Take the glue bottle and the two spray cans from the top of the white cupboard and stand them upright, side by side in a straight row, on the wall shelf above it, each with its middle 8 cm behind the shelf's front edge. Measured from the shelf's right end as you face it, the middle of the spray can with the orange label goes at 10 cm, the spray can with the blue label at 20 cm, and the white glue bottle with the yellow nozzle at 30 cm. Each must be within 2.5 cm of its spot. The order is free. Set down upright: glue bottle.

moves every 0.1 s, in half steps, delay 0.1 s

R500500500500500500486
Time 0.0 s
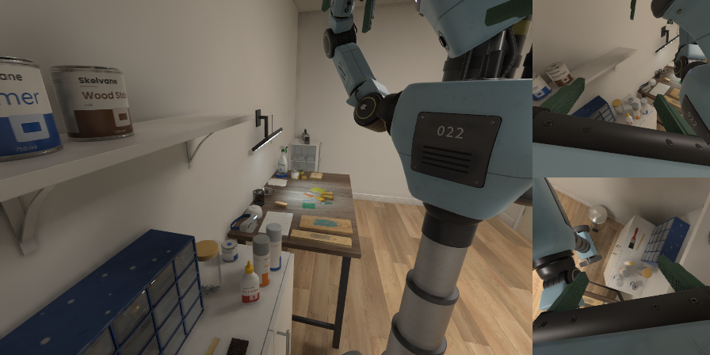C519 R546462408486591462410472467110e564459487 L561472337444523580579543543110e598526258

R496508498499502497500
R489522494498504495500
R477544488496506491500
R466564482494508486500
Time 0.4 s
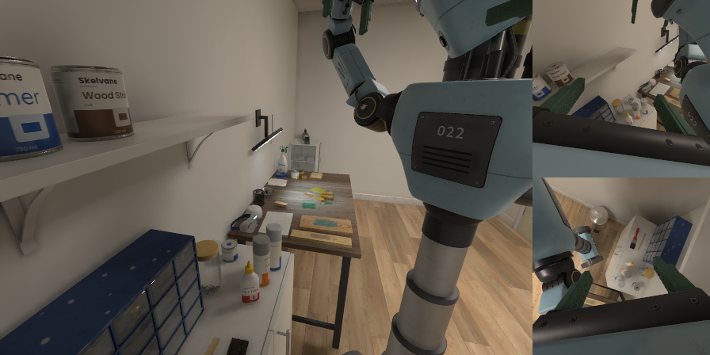C519 R545465407487591462409474469096e563459487 L561472336444523580579543544110e598526258

R459578478494512481500
R452586475492514480500
R451590474491514479500
R450590478491514479500
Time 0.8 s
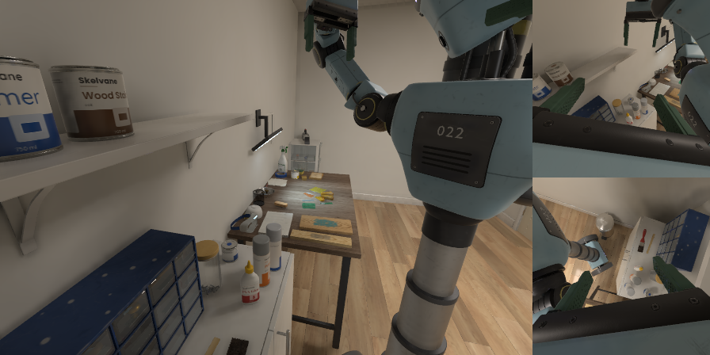C519 R535483402496591458403486478096e556465490 L561472336444523580579543544110e598526258

R452592484491516479500
R455596487492518480500
R458598494494520481500
R461598497495522484500
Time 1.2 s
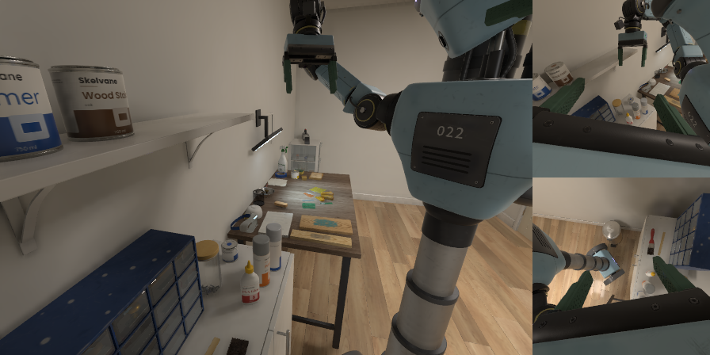C519 R525503399505588452400501491096e547475493 L561472337444523580579543544110e598526258

R464598504495524484500
R465600511495526484500
R471586512495522488500
R480562512498516492500
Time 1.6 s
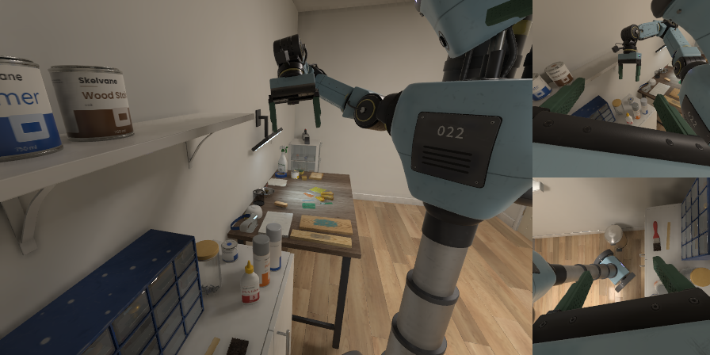C519 R518525400507585448401513509096e541490497 L561472336444523580579543543110e598526258

R485548510498514495500e476604507
R487546507498512495500e458650489
R485552508498512495500e457690466
R475572518497520494500e493690462
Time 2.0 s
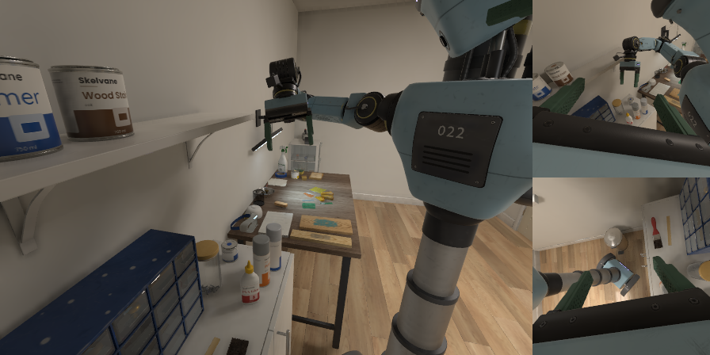C519 R515535402506584445403518517096e534515498 L561472336444523580579543543110e598526258

R472590528495526493500
R477598535495530493500e572620497
R480600542497532494500
R478598550500534496500
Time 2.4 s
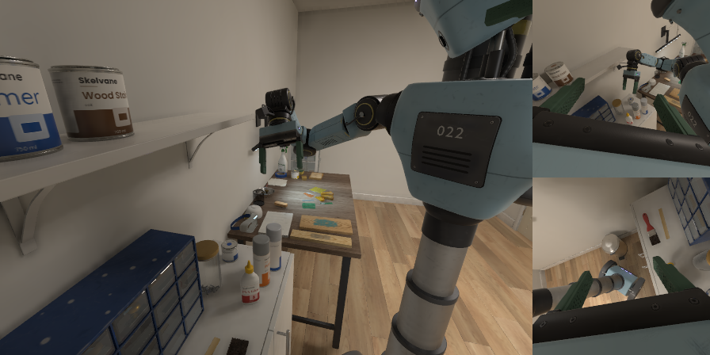C519 R509554407500581441409525534096e540550492 L561472336444523580579543543110e598526258

R480596555503534499500
R484592560504536502500
R486584565505536503500
R489578569507536504500
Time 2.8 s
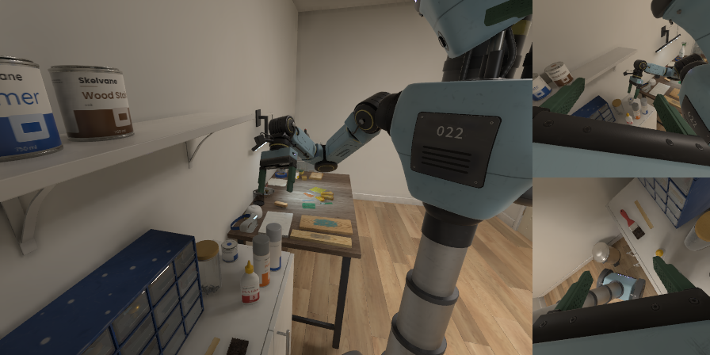C519 R505575419485581443421525556096e561566491 L561472337444523580579543543110e598526258

R489574569507538504500
R493570569508538506500
R497566569510536507500
R504566565510536507500
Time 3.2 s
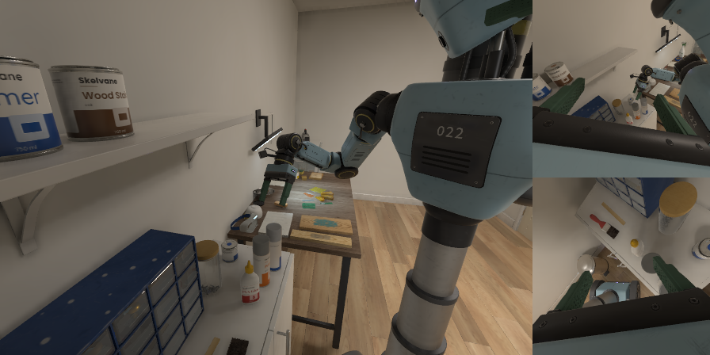C519 R503590433468582453439519577096e582573488 L561472337444523580579543543110e598526258

R508568566511536506500
R517568561511536506500
R528568558511536506500
R540560553510536503500e587514435
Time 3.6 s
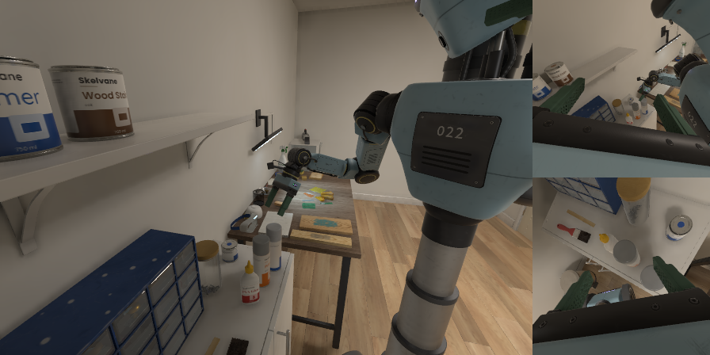C519 R506605447454583470461511591096e600575482 L561472337444523580579543543110e598526258

R550552547511536501500e582512426
R556540539511534501500e579502431
R555526529512528499500e568492441
R543512521508522498500e548492456
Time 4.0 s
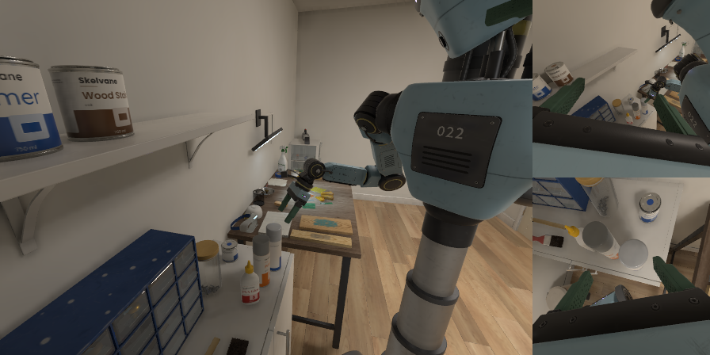C519 R517615457447584489485503599096e618577468 L561472336444523580579543544110e598526258

R529504513505514498500
R515502506503506499500
hold
R500500500
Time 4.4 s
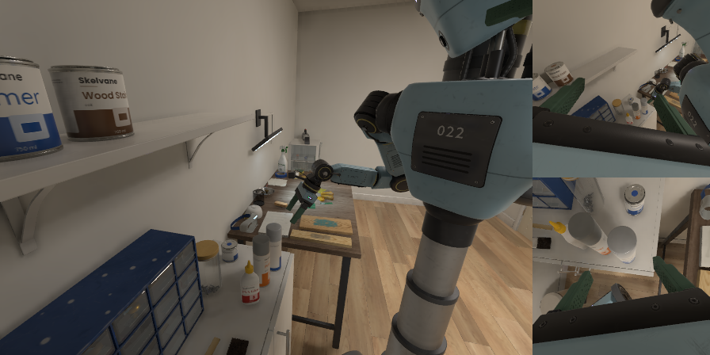C519 R522616459447585497494500600096e626575461 L561472336444523580579543543110e598526258

hold
R497504501
R491516500500502500500
R482532500500504500500
R470554502500508500500
